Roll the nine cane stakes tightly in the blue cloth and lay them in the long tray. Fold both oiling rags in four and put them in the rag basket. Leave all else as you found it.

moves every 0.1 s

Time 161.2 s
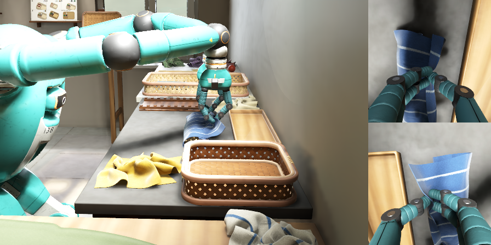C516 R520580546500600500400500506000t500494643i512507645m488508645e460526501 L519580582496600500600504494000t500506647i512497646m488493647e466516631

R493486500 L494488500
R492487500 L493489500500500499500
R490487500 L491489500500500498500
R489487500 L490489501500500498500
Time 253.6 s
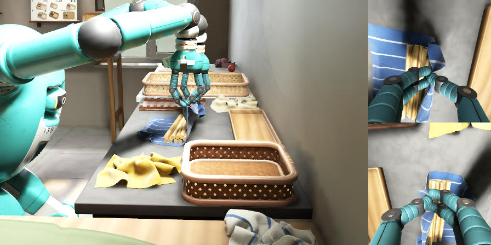C516 R499567539500600500400500505000t500496642i512506646m488501643e452517482 L508573586500600500600500494000t500505643i512494645m488493645e461505643

hold
R500500500 L500500500
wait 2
R499499501 L499499500
R498498501 L499498500
R497497500 L498496500
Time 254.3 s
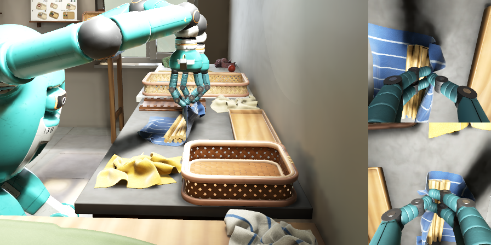C516 R499566539500600500400500505000t500496642i512506646m488501643e452517482 L507573586500600500600500494000t500505643i512494645m488493645e461505643

R497496499 L497495500
R497495500 L497495500
R497495500e497495498 L497495500
R497495500e498495499 L497495500
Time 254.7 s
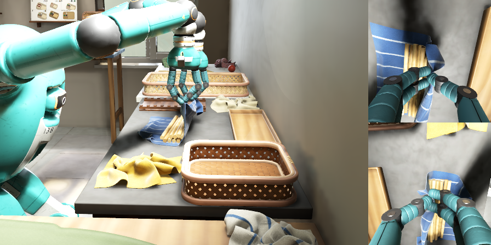C516 R497564539500600500400499505000t500496642i512506646m488501643e451515481 L506571586500600500600500494000t500505643i512494645m488493645e460504644

R496495500e499496500 L497495500
R496495500 L497495500
R497497500 L497496501
R498497501
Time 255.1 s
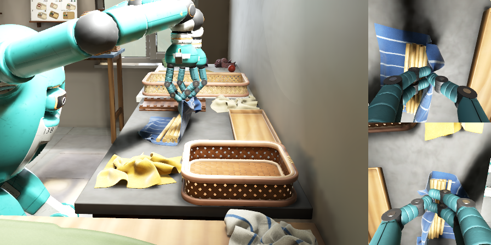C516 R496562539500600500400500505000t500496642i512506646m488501643e450514481 L505569587500600500600500494000t500505643i512494645m488493645e459502645

L499498500
R500499500
hold
R500500500
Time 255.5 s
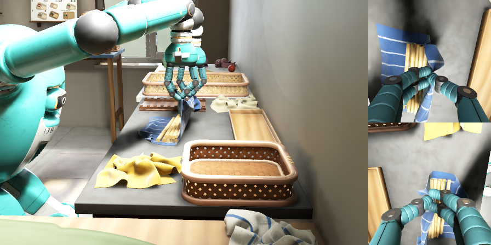C516 R496562539499600500400499505000t500496642i512506646m488501643e450514481 L504568587500600500600500494000t500505643i512494645m488493645e459502645

hold
hold
hold
hold
R503501500 L503501500
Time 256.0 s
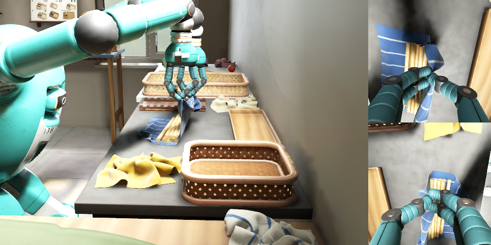C516 R496562539500600500400500505000t500496642i512506646m488501643e450514481 L505568587500600500600500494000t500505643i512494645m488493645e459502645

R508502499 L506502500
R514504499 L510503500
R519505499 L514504499
R521507499500500499500 L516505499
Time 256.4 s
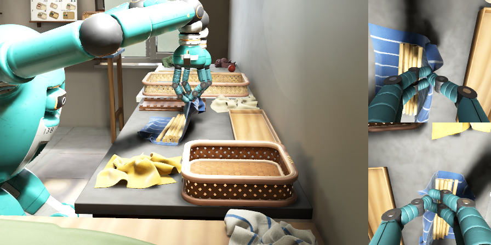C516 R503564539499600500400499506000t500496642i512506646m488501643e452515484 L510570586500600500600500494000t500505643i512494645m488493645e461504642

R522508499 L517506499
R522510499 L517507499
R522512499 L517509499
R521515500e506505514 L516511500
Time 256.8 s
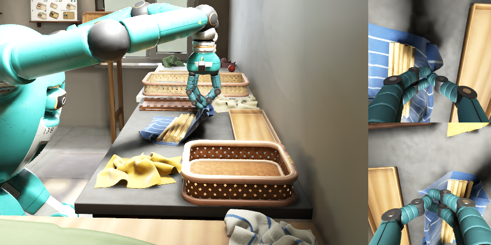C516 R512569538500600500400500505000t500496642i512506646m488501643e455519489 L517573586499600500600501494000t500505643i512494645m488493645e463509637

R520516500 L515512500
R517516499 L514512499
R515519499 L513513499500500499500
R514520499 L511513499
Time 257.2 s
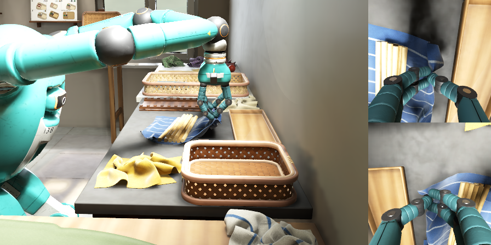C516 R520577538500600500400500505000t500496642i512506646m488501643e458522495 L523579585500600500600500494000t500505643i512494645m488493645e465514632

R513520499 L510514500
R511518500 L508514500
R508518500 L506513500
R504515500 L504511500
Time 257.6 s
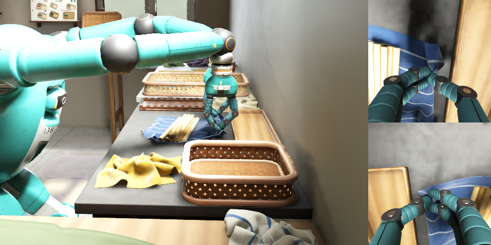C516 R524584538500600500400500505000t500496642i512506646m488501643e460527499 L526584585500600500600500494000t500505643i512494645m488493645e466519629

R502514500 L502511500
R500513500 L500511500
R500511500 L499510500
R500508500 L500507500
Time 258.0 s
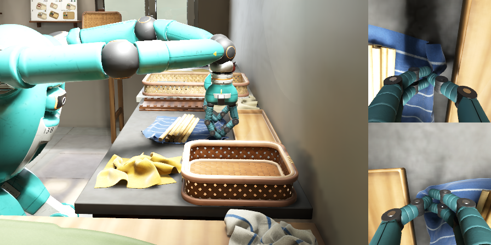C516 R524590538500600500400500505000t500496642i512506646m488501643e460530498 L526589585500600500600500494000t500505643i512494645m488493645e467521629

R500506500 L500504500
L500502500
hold
hold
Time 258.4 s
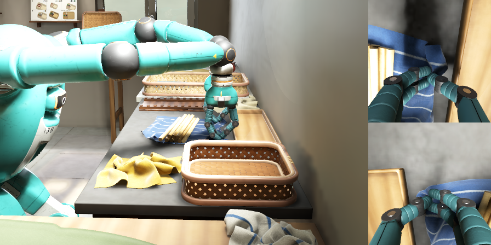C516 R524591538500600500400500506000t500496642i512506646m488501643e460531498 L526590585500600500600500494000t500505643i512494645m488493645e467522629

hold
hold
hold
Rt500506498i500492497m500498499 Lt500493497i500506497m500507497
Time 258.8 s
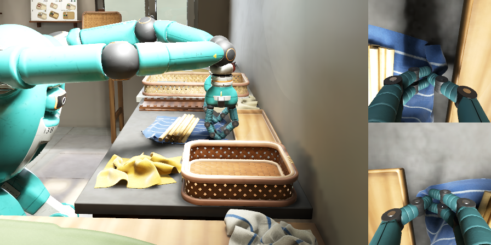C516 R524591538500600500400500505000t500496642i512506646m488501643e460531498 L526590585500600500600500494000t500505643i512494645m488493645e467522629

Rt500498501i500499499m500505501 Lt500501500i500500499m500501499
Rt500493503i500504501m500510503 Lt500507502i500496501m500497501
Rt500492503i500505501 Lt500508502i500495501m500496501
Rt500493503 Lt500507502i500495501
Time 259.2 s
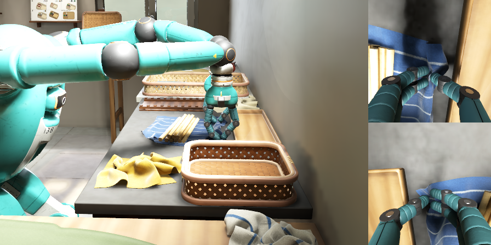C516 R524591538500600500400500505003t500490645i512510646m488509646e460531498 L526590585500600500600500494003t500511645i512490646m488490646e467522629

Rt500494501i500505500m500506501 Lt500506501i500495501m500495501
hold
Lt500502500m500498500
Rm500501500 Lm500499500
Rt500498500i500503500m500502500 Lt500502500i500497500m500498500
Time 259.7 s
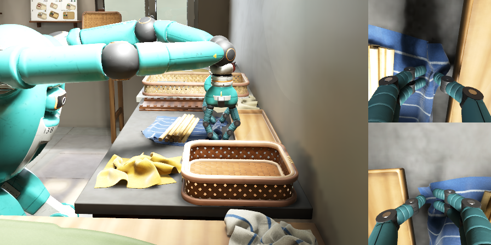C516 R524591538500600500400500506012t500485645i512514646m488514647e460531498 L526590585500600500600500494011t500515645i512486647m488486647e467522629

R499498500m500502500 L500498500
R499495501t500497500i500503500m500503500 L500495500t500503500i500497500m500497500
R499488501t500498500 L499490500
R499484500t500498500i500502500m500502500 L499485500t500502500i500498500m500498500
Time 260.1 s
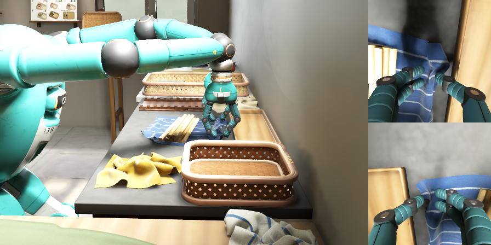C516 R524587538500600500400500505017t500482645i512516646m488516647e460530498 L526587585500600500600500494017t500518645i512483647m488484647e467521630

R499482500e499489501 L499483500
R499482500t500499500m500501500e499486502 L499483500m500499500
R499485499m500501500e499490500 L499487500m500499500
R499490499 L499491500
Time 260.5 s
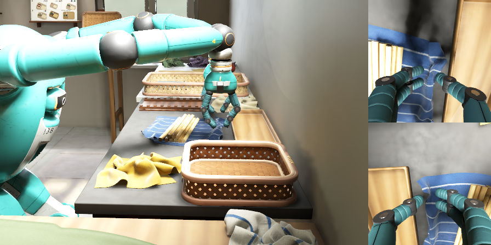C516 R523581538500600500400500506019t500481645i512518646m488518647e459525498 L526581585500600500600500494019t500519645i512482647m488482647e466518630

hold
R500498501 L500498500
hold
hold
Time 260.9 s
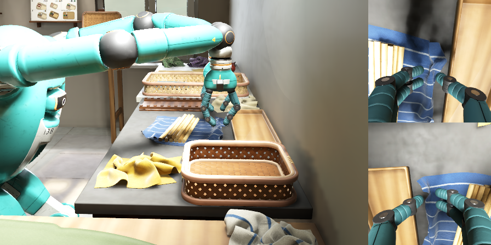C516 R523580538500600500400500506019t500481645i512518646m488518647e459525498 L526580585500600500600500494019t500519645i512482647m488482647e466517630

R494499501i500501500 L495499501t500501500
R487497503500501500500t500499500m500501500 L488498502500501500500i500499500m500499500e497488512
R476495506500503499500 L478495503500503499500t500501500
R467494509500504499500t500498500i500502500m500502500 L470492505500504499500t500502500i500498500m500498500
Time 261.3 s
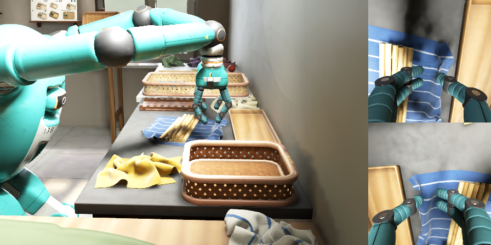C516 R515578540501600500400501508021t500480645i512518646m488519647e458523493 L518578587501600500600499491021t500520645i512482647m488481647e464512635

R462494509500504499500 L466492507500504499500
R461492510500504499500t500498500i500502500m500502500 L465491506500504499500t500502500i500498500m500498500
R460493511500504499500 L464493506500504499500
R461494512500503500500i500501500 L465495506500503500500t500501500i500498500
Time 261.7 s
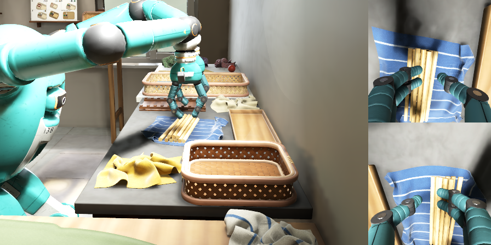C516 R498575545504600500401504514025t500478646i512520646m488520647e454520484 L503575590504600500599496485025t500522645i512480647m488480647e460505648

R463498513500502500500t500499500i500501500m500501500e494491492 L466498507500502500500i500499500m500499500
R464501514 L467500507
R465503514 L467502508e489490517
R466503515t500499500i500501500m500501500 L469503508t500501500i500499500m500499500
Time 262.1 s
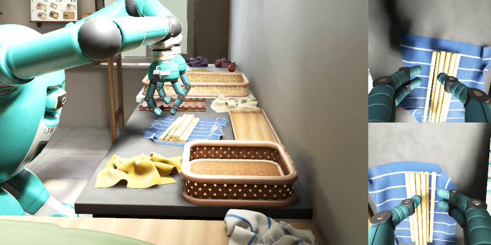C516 R484575550504600500401504515026t500478646i512521646m488521647e452517482 L490575593504600500599496484026t500522645i512479647m488479647e455500657

R467503515 L470503508
R469503514 L472503508
R477503510 L479502506
R485502506 L486502503
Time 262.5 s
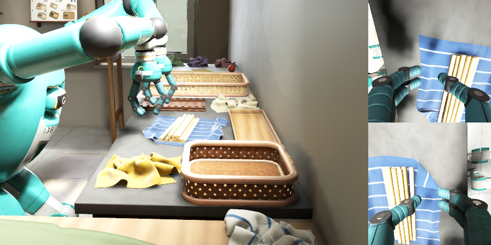C516 R470576556504600500401504516028t500477646i512522646m488522647e452516483 L478576596504600500599496484028t500523645i512478647m488478647e451498663

R493501503 L493501501
hold
hold
hold
R500503501500501500500 L501503500500501500500
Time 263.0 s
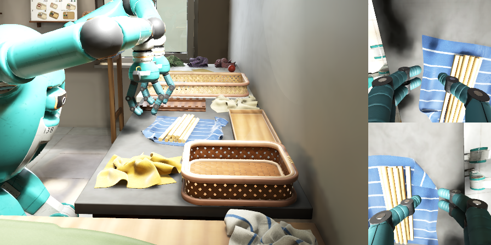C516 R469577557503600500401503516028t500477646i512522646m488522647e453516484 L477577596504600500599496484028t500523645i512478647m488478647e451498664

R501506503t500501500m500499500 L502506500t500499500i500501500m500501500
R502511506500501499500t500504499i500497499m500496499 L502510499500501500500t500496499i500504499m500504499
R502515509t500503500i500497500m500497500 L503514499500501499500t500497500i500503500m500503500
R502517510500501499500t500505499i500496499m500496499 L503516499500501499500t500496499i500504499m500504499
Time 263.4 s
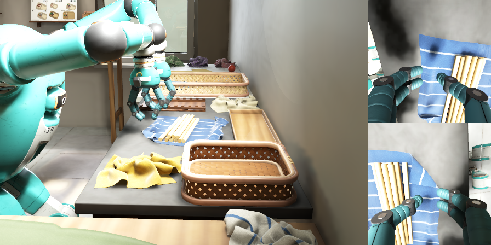C516 R470582560504600500402504517022t500480645i512520646m488519646e454519486 L478582596504600500598496482022t500520645i512481647m488481647e452500663

R503518510500502499500t500501500i500498500m500499500e505506509 L503516499500501499500t500499500i500501500m500501500
R503517508t500502500m500498500e504504509 L503515499500502499500t500497499i500503499m500503499
R502514506t500506498i500496499m500495499 L502513499t500501500i500499500m500499500e503503496
R501511504t500501500i500500501m500499500 L501511499t500498500i500502500m500502500
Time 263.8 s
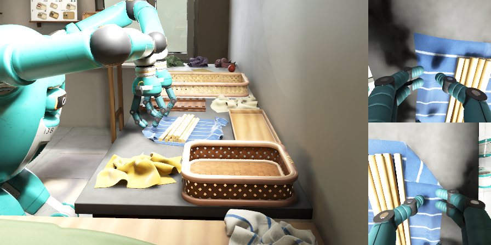C516 R471589563505600500402505519015t500484644i512517646m488516646e456521490 L479588595505600500598495480019t500519645i512482646m488482646e454503662

R500509502t500498501m500501501 L500508500t500501501i500499501m500499501
R500508501m500503501 L500508500
R500506501 L500507500m500499500
R500505500500501500500m500501500 L500505500
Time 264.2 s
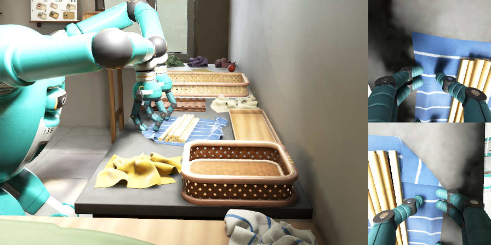C516 R471592564505600500402505519020t500481646i512518647m488518647e457523491 L479591595505600500598495480020t500519645i512482647m488482647e455504661

L500503500
R500503500
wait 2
Rt500501500i500500501m500500501 L501502500500500501500t500498500i500502500m500501500
R501503499500500501500t500503500i500498501m500498501 Lt500494498i500504499m500504499
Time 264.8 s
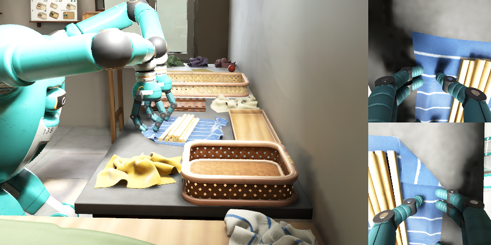C516 R471592564505600500402505519019t500481646i512517646m488517646e457524491 L479591595505600500598495480019t500519645i512482646m488482646e456505661

R502503499500500502500t500505498i500497499m500497499 L501502500500500502500t500498500i500502500m500501500
R502503499500500502500t500503500i500497500m500497500 L502502500500500502500t500493498i500505499m500505499
R503503499t500503499i500498499m500498499 L503502500500500502500t500501501i500499501m500499501
R503503499500500501500t500507498i500495499m500495499 L503502500t500494498i500504499m500504499
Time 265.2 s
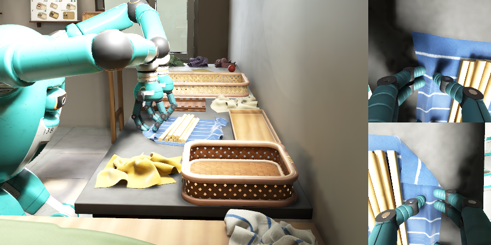C516 R471592564502600500402502519012t500485645i512514646m488514646e457524491 L479592595502600500598498481010t500513644i512486646m488486646e456505660

R503503499t500499500i500501500m500501500 L503502499t500489495i500509497m500509497
R504502499t500504499i500497500m500497500 L503502499t500485494i500512496m500512496
R504502499t500509496i500493498m500493498 L504501499
R503502499t500514493i500489496m500490496 Li500508498m500507498
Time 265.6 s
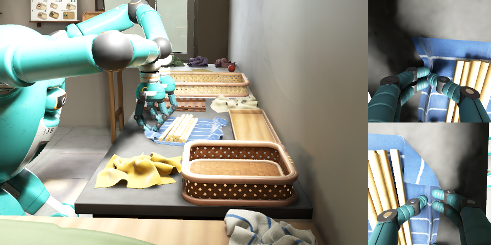C516 R473593563502600500402501519006t500488644i512512645m488512645e457525490 L480592595501600500598499481000t500506642i512492644m488491644e457506660

R503502499t500512495m500491497 L503500500t500491496i500508497
Ri500493498m500493498 Lm500508497
Ri500494498 L502501500t500490496i500508497m500509497
R501501499t500509496i500493498m500493498
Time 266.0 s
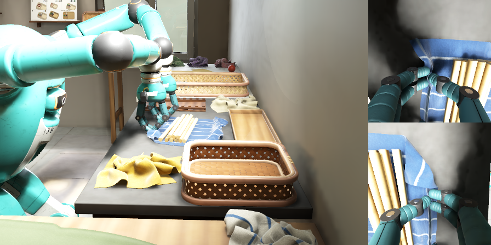C516 R473593563502600500402502519000t500494642i512507644m488507644e457525491 L482592595502600500598498481000t500506642i512492645m488491645e457506659

hold
Lt500490495i500509496
Ri500492497m500492497 Li500510496m500510496
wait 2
R501500499t500510495 L501500500t500489495
R502498499 L501499500
R503496499 L502496500
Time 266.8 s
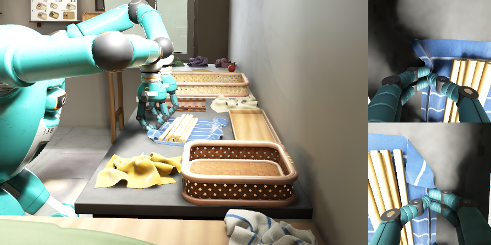C516 R474593563502600500402502519000t500495642i512507644m488506644e457525490 L482592595502600500598498481000t500506643i512492645m488491645e457506659

R503494500500500501500 L504493500500500501500
R504492499 L505492500
R505491499500500501500 L505492499500500501500
R507490498 L506490499m500511496
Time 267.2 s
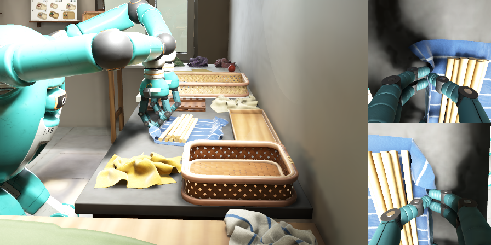C516 R476590563501600500402501519000t500495642i512507644m488506644e457524491 L483589595500600500598500481000t500506643i512492645m488491645e457505659

R508489498 L508489499
R509489498 L509489498
R509489498 L509489498i500510496
R509489498 L509489498
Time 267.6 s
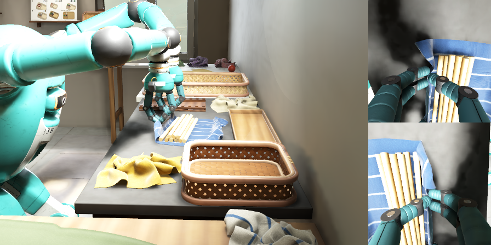C516 R479585562500600500402500519000t500495642i512507644m488506644e457522491 L487584594500600500598500480000t500506643i512492645m488491646e457504658

R508489498 L509490498t500488494
R506492498 L506493499
R504495498 L504495499i500510496
R502498499
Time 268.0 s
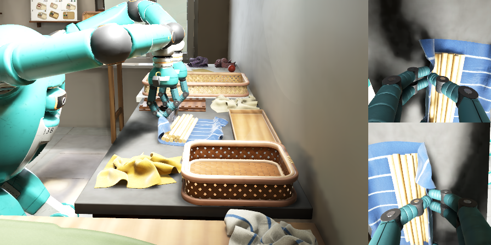C516 R482581561500600500402500519000t500495642i512507644m488506644e456521491 L490580593500600500598500481000t500506643i512492645m488491646e457504657

R501499500 L501499500
Lm500511495
hold
hold
hold
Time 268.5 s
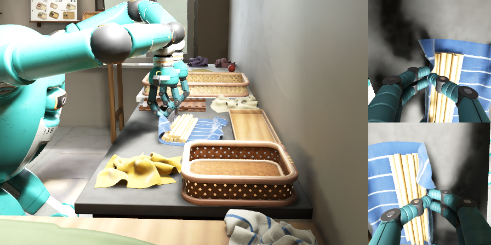C516 R483581561500600500402500519000t500495642i512507644m488506644e457521491 L490580593500600500598500481000t500506643i512493645m488491646e457504657

R500499500 L500499501
R501498500 L501498500
R503497499 L503496500
R504495499 L504495499e499496497
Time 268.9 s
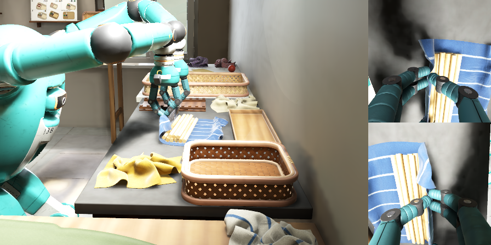C516 R484580561500600500402500519000t500495642i512507644m488506644e456520491 L491578593500600500598500480000t500506643i512493645m488491646e457504656

R504494499 L505494499
R503494499e499493502 L505494499
R504494498 L504494499
R504494498 L504494499
